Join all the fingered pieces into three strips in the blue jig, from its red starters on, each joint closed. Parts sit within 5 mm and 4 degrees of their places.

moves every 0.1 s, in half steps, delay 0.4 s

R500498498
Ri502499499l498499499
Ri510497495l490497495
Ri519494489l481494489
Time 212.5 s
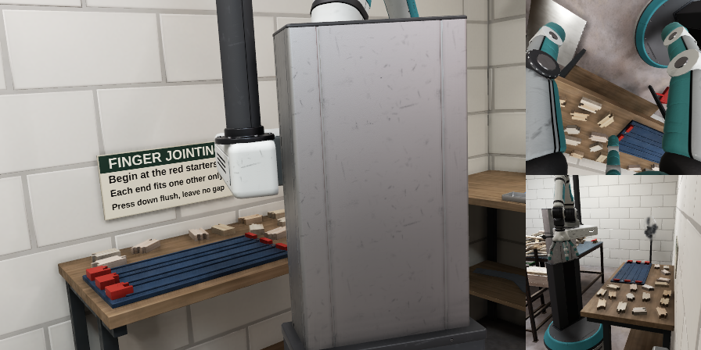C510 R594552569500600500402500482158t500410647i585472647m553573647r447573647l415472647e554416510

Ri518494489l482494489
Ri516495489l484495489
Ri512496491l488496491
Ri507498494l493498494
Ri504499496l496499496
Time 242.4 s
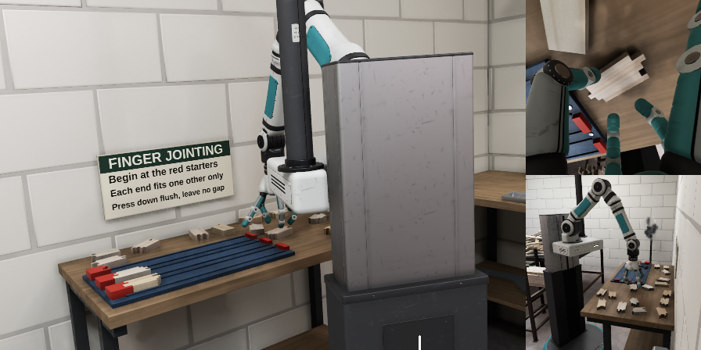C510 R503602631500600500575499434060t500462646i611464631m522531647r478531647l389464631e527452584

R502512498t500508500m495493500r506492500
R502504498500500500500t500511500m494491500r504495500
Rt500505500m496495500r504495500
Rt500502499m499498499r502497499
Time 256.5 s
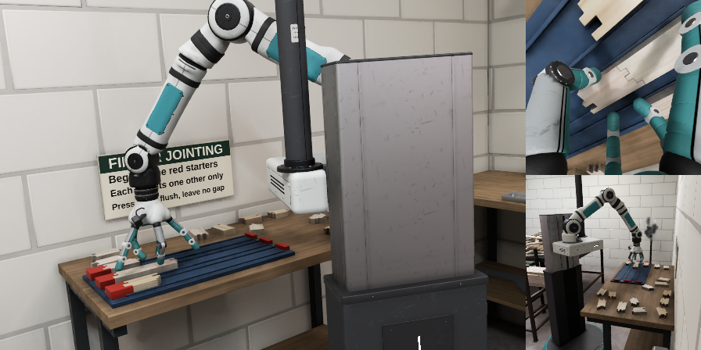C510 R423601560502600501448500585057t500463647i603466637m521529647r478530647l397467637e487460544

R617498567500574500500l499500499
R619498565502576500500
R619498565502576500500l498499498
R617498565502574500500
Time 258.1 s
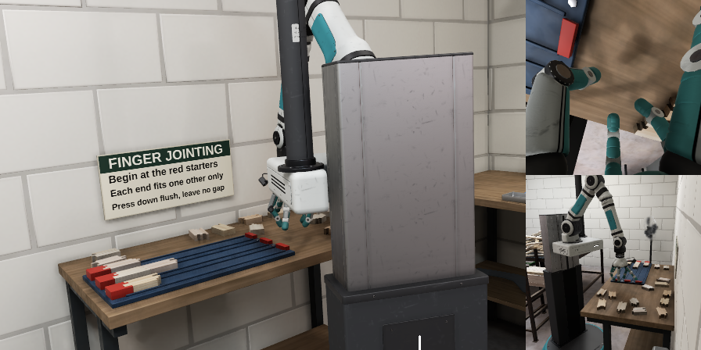C510 R517599614500600499600500500059t500462647i613463629m522530647r478531647l388464630e535443576

R551506531502532498500l499500500
R525502515502514498500l500500501
R509498504502504498500l500500501
hold
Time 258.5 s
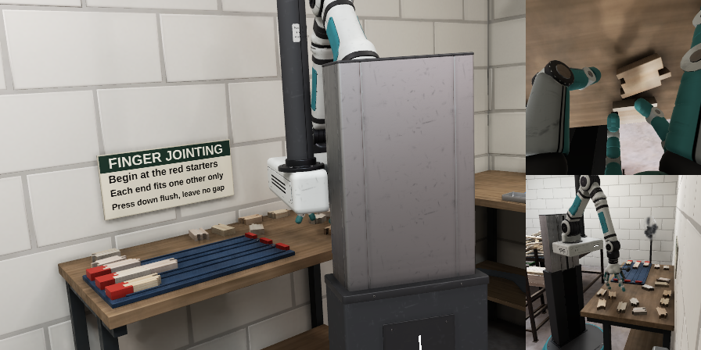C510 R541600627499600500586501449059t500462647i613463629m522530647r478531647l388464629e548446583

hold
hold
R500512500l499500499
R500524500500498500500
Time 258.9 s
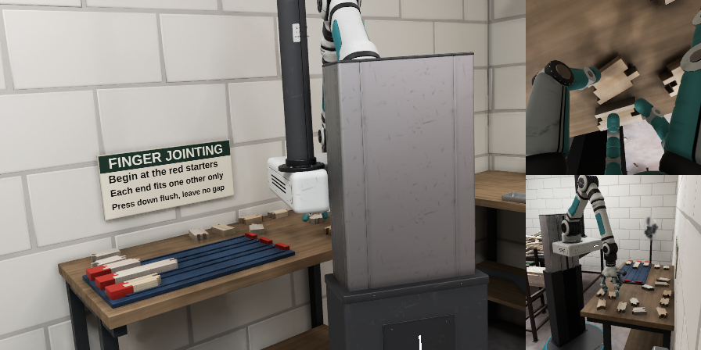C510 R548601631500600500577500436059t500462647i613463629m522530647r478531647l387463629e552448586

R500532500
R500532500t500503500m499498500r502498500
R502526498t500507500m497495500r504495500
R502514498t500510500m495493500r506492500l498499498
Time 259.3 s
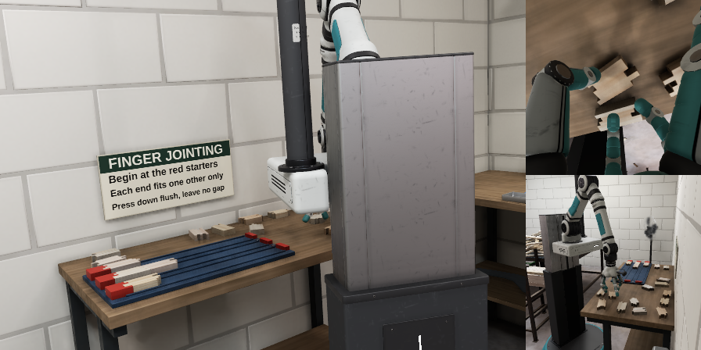C510 R548602631501600500577500436059t500462647i613463629m522530647r478531647l388464630e551448586

R502506498t500506500r504495500
Rt500502499m499499499r501498499
Rt500505497i499501501m498497498r502496498l500500499
Rt500506497i497501503l503501503
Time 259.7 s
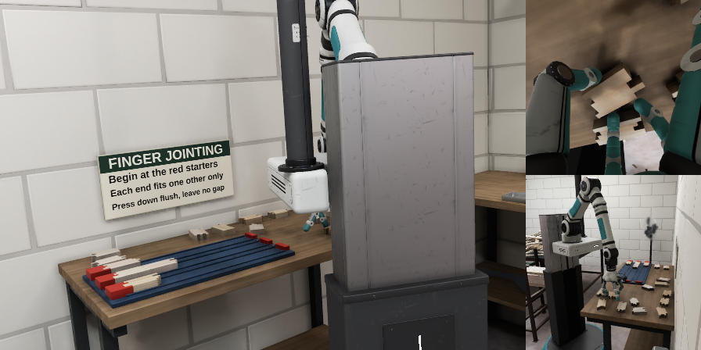C510 R548609632501600500577500437055t500465647i613463629m521529647r479529647l389464631e551453591

R502496498i495502504m498496499l504501504
R502484498i494502505m499496499r501495498l503501503
R502472498l503501502
R500458498i494502505
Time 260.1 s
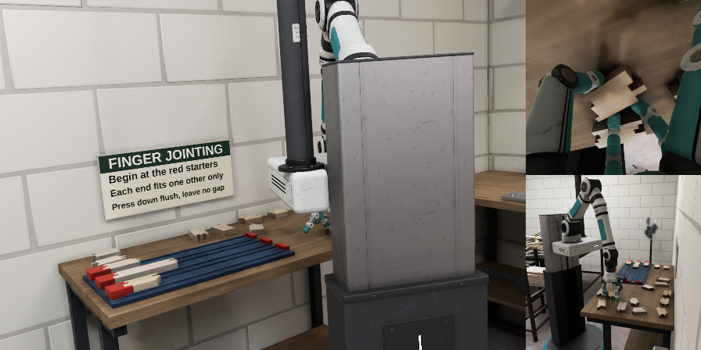C510 R548610632501600500577500437048t500469647i612464630m519526647r482526647l389464631e551453592

R497452496500496502500
R486456491500488500500
R472466481498476500500
R447480470498458500500i500500499m500495499r501496499l496499497
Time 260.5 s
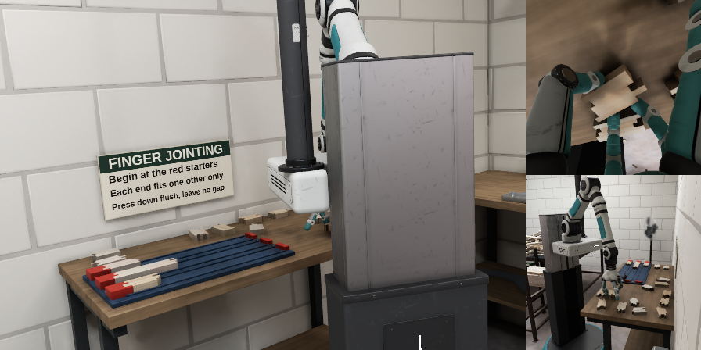C510 R548606631501600500577500437047t500469647i606465635m518526647r482526647l394466636e551451590

R426492457500442500500
R413500450500430500500i500500499
R408500447500426500500i498501501
R406498447500426502500
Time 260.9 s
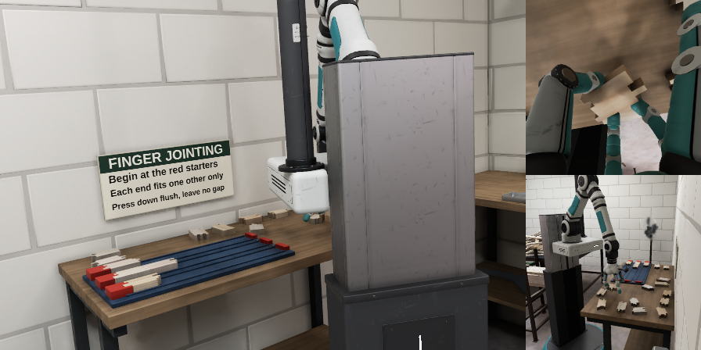C510 R543598629500600500585500448047t500469647i602467638m518526647r482526647l399467639e550445583

R406498445500426502500
R406498447498426502500
R408498447498424502500
R408500447498424502500
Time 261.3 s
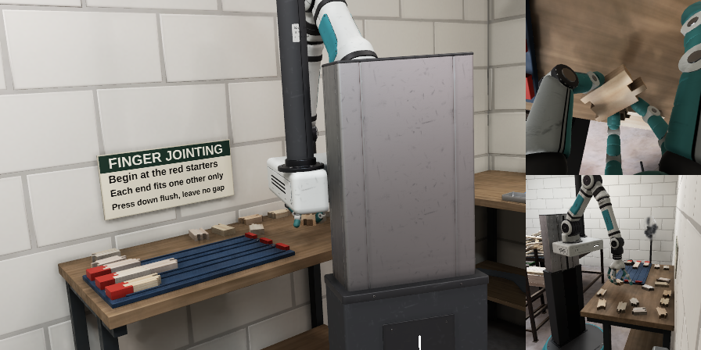C510 R524598618501600500600499498047t500469647i601467638m519526647r482526647l396467637e539443578

R406500445500426500500
R406498447500426500500
R406498447498424502500
R406498447498426502500
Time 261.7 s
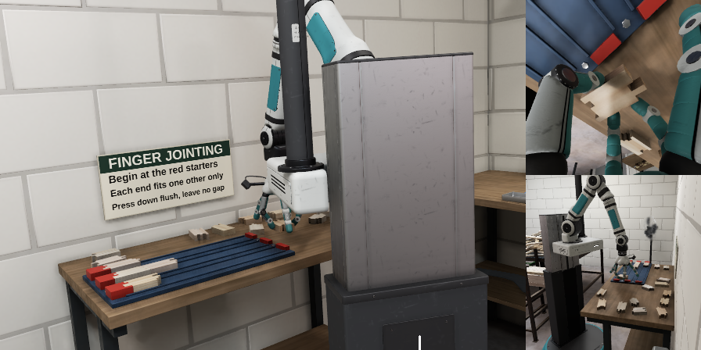C510 R503598607500600501585499552047t500469647i600468639m519526647r482526647l396466637e528443571

R406498447498426502500
R408500447498426502500
R408500447498426502500
R406500447500426502500
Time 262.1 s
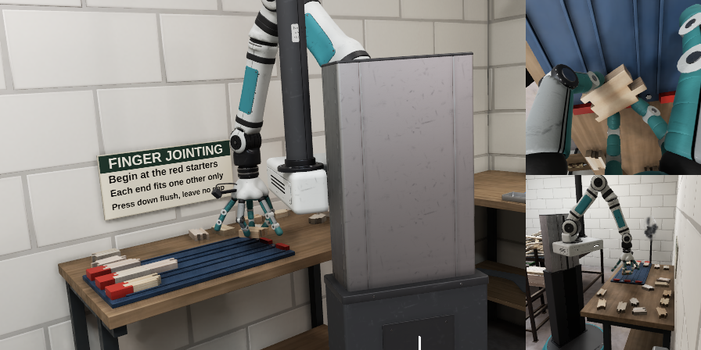C510 R482598595501600501543499590047t500469647i600468639m519526647r482526647l396466637e517444565

R410504448500428500500r500495499
R422506454498436500500
R438504465498450502500
R463502479498468502500
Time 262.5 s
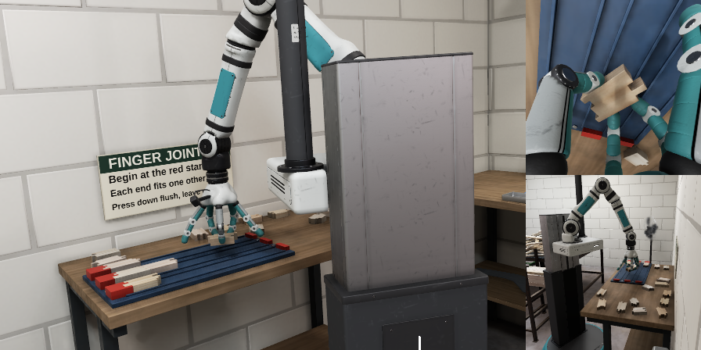C510 R461598584500600500488500599047t500469647i600468639m519526647r482526647l396466637e507447558

R484500489500484502500
R495498495
hold
hold
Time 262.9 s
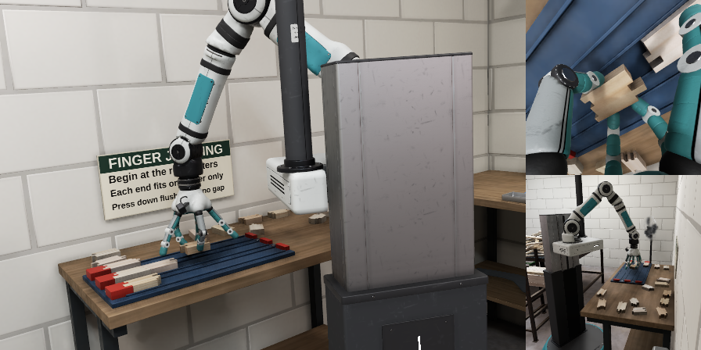C510 R445599575500600500447500585047t500469647i600468639m519526647r482526647l396467637e498452553

hold
R495502493498500500500
R486506489
R484506489
R488504490
